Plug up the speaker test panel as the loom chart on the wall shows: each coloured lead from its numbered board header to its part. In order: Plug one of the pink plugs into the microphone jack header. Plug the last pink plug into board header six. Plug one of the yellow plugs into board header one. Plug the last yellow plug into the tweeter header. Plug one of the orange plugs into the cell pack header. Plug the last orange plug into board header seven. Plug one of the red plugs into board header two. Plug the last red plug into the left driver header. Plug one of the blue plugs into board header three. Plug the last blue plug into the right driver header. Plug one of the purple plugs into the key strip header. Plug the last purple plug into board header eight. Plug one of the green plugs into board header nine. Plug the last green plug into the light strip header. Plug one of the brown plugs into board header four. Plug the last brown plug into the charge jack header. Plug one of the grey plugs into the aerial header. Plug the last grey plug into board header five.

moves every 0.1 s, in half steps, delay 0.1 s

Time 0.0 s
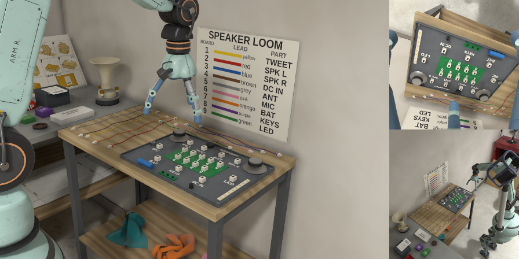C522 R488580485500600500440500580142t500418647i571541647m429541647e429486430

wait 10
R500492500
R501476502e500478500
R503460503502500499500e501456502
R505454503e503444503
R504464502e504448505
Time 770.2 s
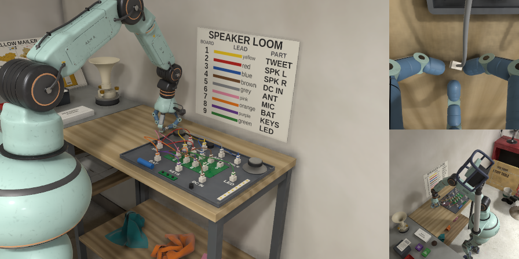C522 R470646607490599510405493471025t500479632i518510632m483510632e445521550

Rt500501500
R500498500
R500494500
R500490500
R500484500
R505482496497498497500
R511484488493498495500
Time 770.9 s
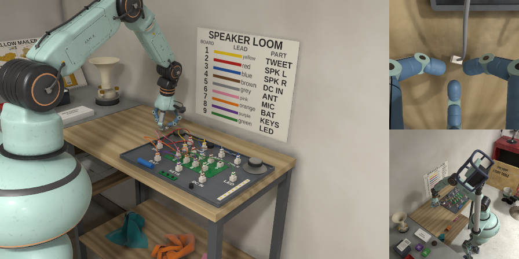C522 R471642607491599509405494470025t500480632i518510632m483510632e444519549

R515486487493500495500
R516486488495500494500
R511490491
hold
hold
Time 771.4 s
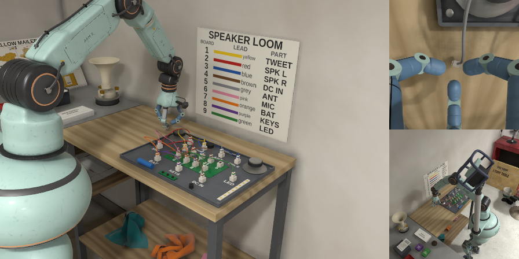C522 R474639604494600506405496470025t500480632i518510632m483510632e444517548

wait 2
R497510500496528498500
R493520501495552497500
R493526501497540497500
R497524500499520498500
R500516500500508500500
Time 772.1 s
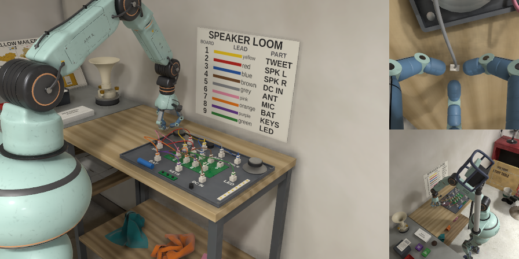C522 R473644604497600504400497497025t500480632i518510632m483510632e443520550

hold
R500500500500500500500
hold
Rt500505500i496498500m504498500
R500498500
R498498501i496498500m504497500
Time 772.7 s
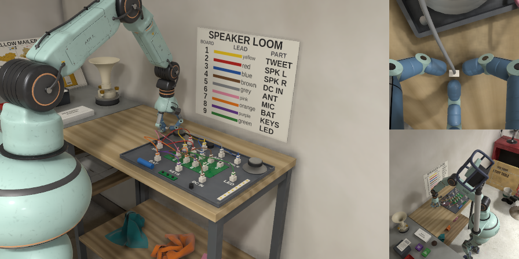C522 R473645604497600504400497499019t500483632i515509632m485509633e443520550

R498498501t500504500i496497500m504497500
Ri496497500m504497500
Rt500501500i498499500m504498500
Rt500501498i497498497m503499497
Rt500504496i493495494m506497495
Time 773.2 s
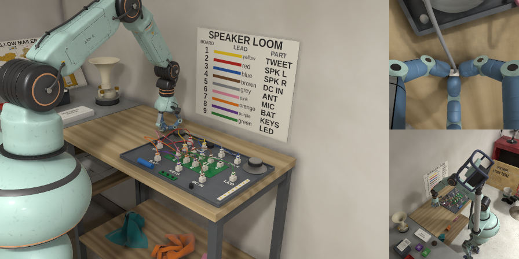C522 R473645604497600504400497499011t500486633i512508633m490506633e443520550

Rt500507495i490494492m508495493
Rt500505497i493495495m506496495
Rt500504498i495496497m504498496
Ri496496498m504498497
hold
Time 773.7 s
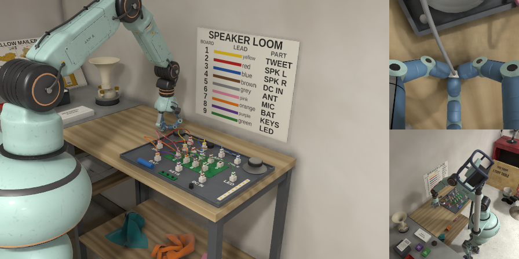C522 R473645604497600504400497499009t500486631i511507631m490505631e443520550

Ri496496497
hold
hold
R500476500
R500450497500502500500
R504424489500512500500
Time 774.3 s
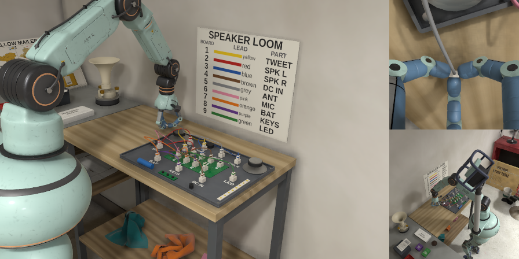C522 R473640604497600504400497500009t500486631i511507631m490505631e442517548

R507408481499526498500
R508412472496544498500
R512428465494560500500i495495496m505496496
R519440457494568500500t500505497i494494495m506496495
R522450452493570501500
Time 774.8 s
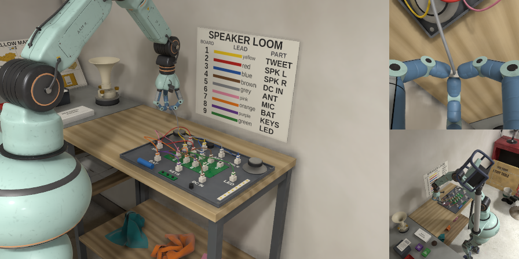C522 R476618596500600502410499543009t500486631i511507631m490505631e438502538

R526456448493570501500m506496495
R529464445494568502500
R530468443494570502500
R532472443494570502500
R535476440494570502500
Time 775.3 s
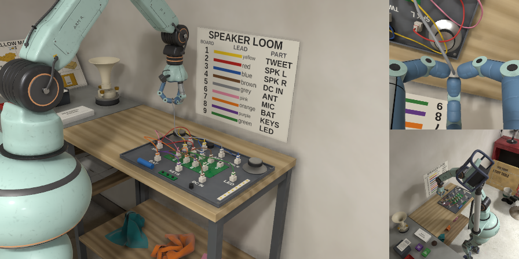C522 R483608581498600497455502589009t500486631i511507631m491505631e440495529

R537476439495570504500
R537480439497570505500
R538484440497568505500
R540488439497566505500
R541490441497568505500
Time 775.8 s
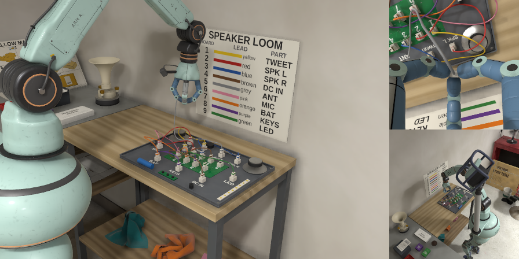C522 R494603564491600498519504598009t500486631i511507631m491505631e444492520

R543494439497570505500i495494497m505496496
R545498439498568504500i494494496m506495495
R547504441500568506500
R545510442501568504500
R545516442501568504500t500506497
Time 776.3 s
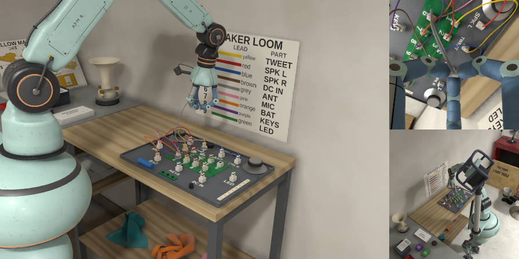C522 R506604548487599504575507565009t500486631i511506631m491505631e451493512

R547520438503566503500
R550538433503552503500
R546556431501532502500
R534574447500514500500t500505497i496495497m504496496
R518584469i495494496m505496495
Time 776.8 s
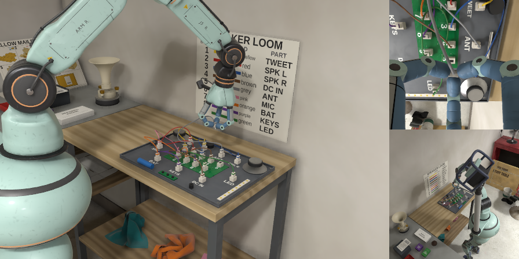C522 R518616531487598511595509530009t500486631i511506631m491505631e462500505

R507572486499500498500t500506497i494494496m505495495
R500550494
R499524498
Rt500504498i497496498m502497497
R500500500t500504497
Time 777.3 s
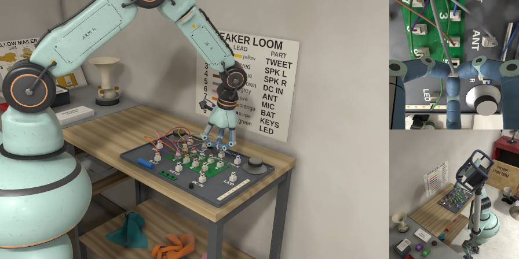C522 R519628529487599511595509530009t500486632i511506631m490504631e467506505

hold
R500504500t500503498
R500516503i498496498m502499498
R498532504502500499500m501499499
R497542505t500503499i499497499m501500499
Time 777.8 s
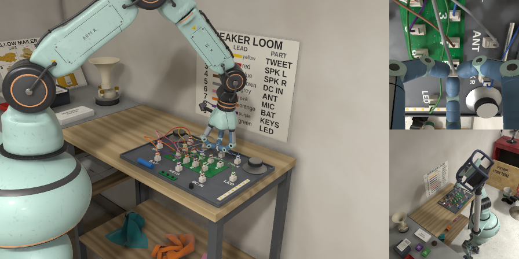C522 R519631530488599511595509530010t500486631i512506632m490504631e468508506

R498546504
R498542501
R500532500503500500500m500499499
R500518500i496498498m503499499
R503506497
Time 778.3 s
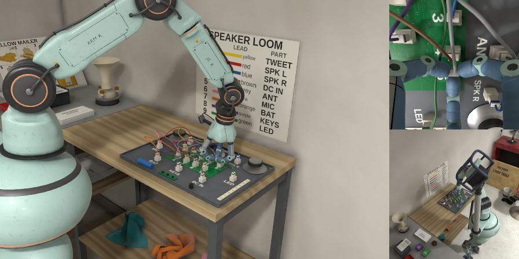C522 R518641530487598513595509530010t500486632i512507632m490505631e472513507

R503500497499500498500
R505500496
R505498496497500497500
R505498496
R505496496497500497500
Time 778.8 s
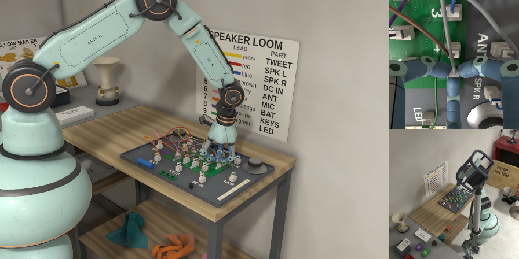C522 R520641529489599511595507530009t500486632i512507632m491504631e472513507

R505496496497500497500t500503499i496497498
R505496496497500497500
R503498497497500497500
hold
hold
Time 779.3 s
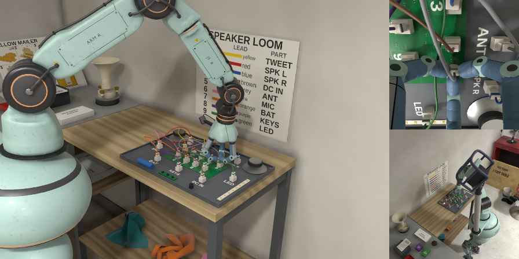C522 R520640528491599509595506530008t500486632i511508633m492504631e471512507

R498498501
R497498503
R498494501
R500492500
R503490497t500504498i496496497m502500499
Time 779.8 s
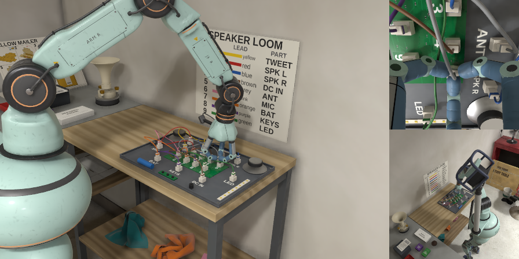C522 R520639529492599509595505530008t500486632i511508633m492504631e471511507

R503490495
R506492492
R508494493i495496497
R506498495m502499499
R506498495
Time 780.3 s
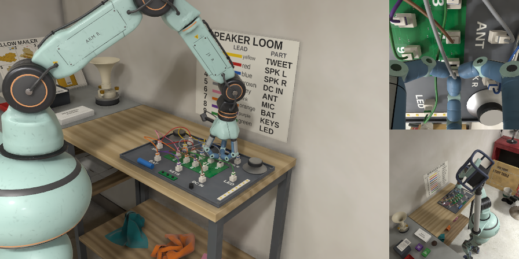C522 R522637527491599509595505530007t500487632i511508633m493504631e471511506

Ri495495496
R502500499
hold
hold
R500500500505500506500
R499502498512498514500
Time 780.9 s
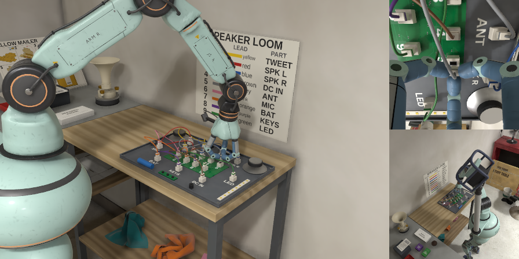C522 R522637527490599510595507530007t500487632i511508633m493504631e472511505

R500504497513496515500
R500504500513496515500
R500504500
R499504498
hold
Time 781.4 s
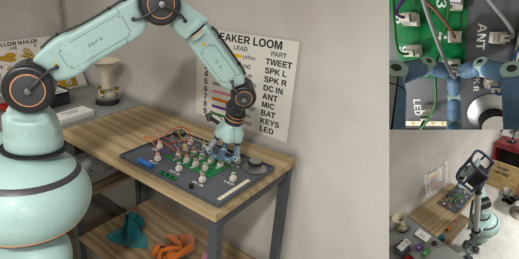C522 R522638527480596518594513533007t500487632i511508633m493504631e475515503

R500502500
hold
hold
R501500502
hold
R501502502
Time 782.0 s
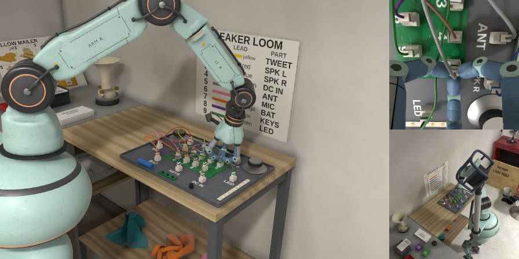C522 R522638527480596518594513533007t500487632i511508633m493504631e475516503

hold
R500502500
hold
hold
Rt500504498
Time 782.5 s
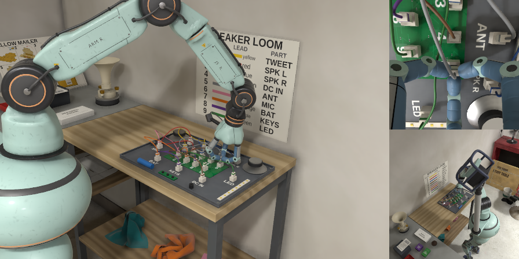C522 R522638527480596518594513533007t500487632i511508633m493504631e475516503

Ri494495496
hold
R497500500
hold
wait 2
R500502500t500507496i491493493m505497496
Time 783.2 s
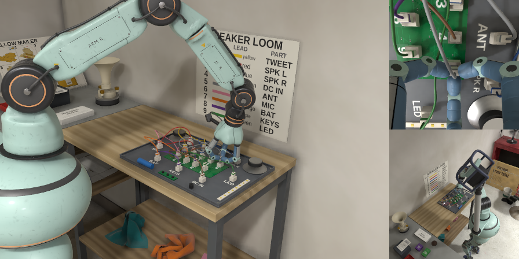C522 R522638527480596518594513533007t500487632i511508633m493504631e475516503

Rt500506496i492493494
hold
R500502500
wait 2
R500502500
R500504500
Rt500507496i491493493m506497496
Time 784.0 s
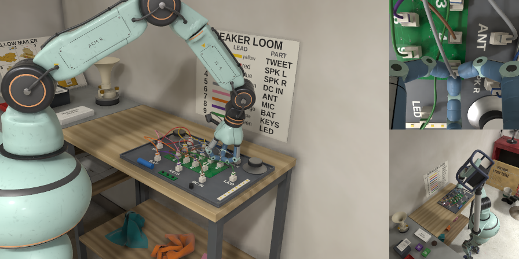C522 R522639527480596518594513533007t500487632i511508633m493504630e475516503

Rt500508495i490492492m507496495
Ri488492491m508495494
Rt500509495
hold
hold
R502502499
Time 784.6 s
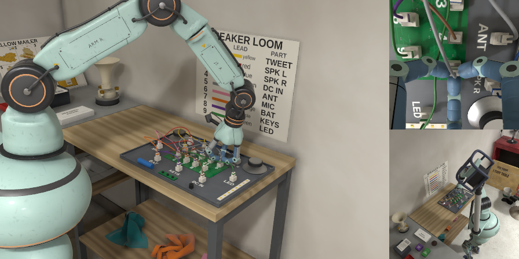C522 R522639527480596518594513533007t500487632i511508633m493504630e475516503

hold
R503504500
hold
R502506499
hold
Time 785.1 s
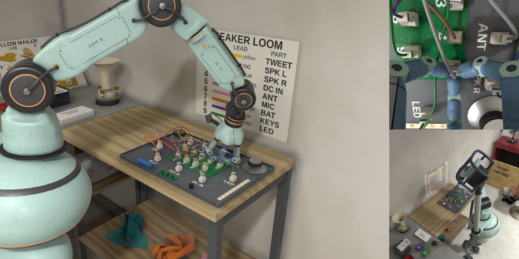C522 R522639527480596518594513533007t500487633i511508633m494504630e476516503

R502508499
hold
hold
hold
R503508500t500510493i486491489m509494493
Rt500511493
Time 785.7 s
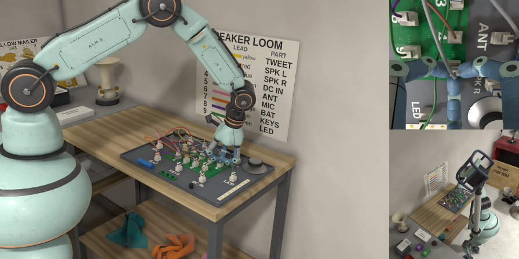C522 R522639527480596518594513533007t500487633i511508633m494504630e476517503

R503508497
R503510497
hold
R503510500
R503510500
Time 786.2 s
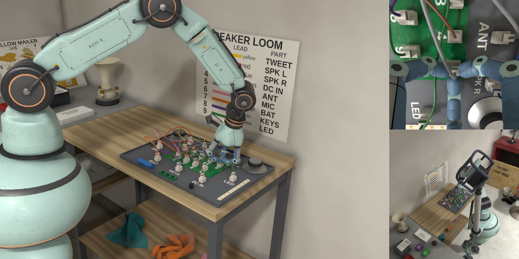C522 R522640527480596518594513533006t500487633i512507633m494504630e476517503

R502510499
hold
hold
R500500500
hold
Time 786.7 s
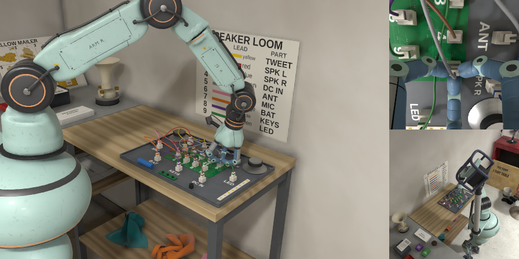C522 R522640527480596518594513533006t500487633i511508633m494504630e476517503

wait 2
Rt500510493i486491489
Rt500504496i493495494m502499497
Rt500496499i502500498m493504501
Rt500492500i506503499m488506502
Ri507503500m488507503
Rt500495500i506503501m493504502
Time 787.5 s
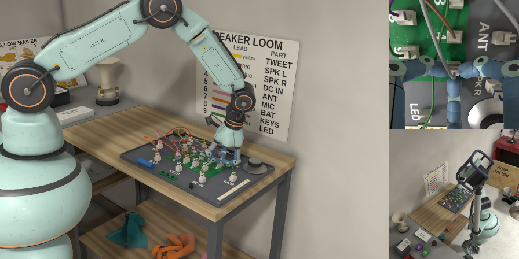C522 R522640527480596518594513533018t500482632i514509632m487508631e476517503

Rt500499500i503501501
hold
Ri500499500
hold
Ri499500500
R502498499
R502494499
R502484499
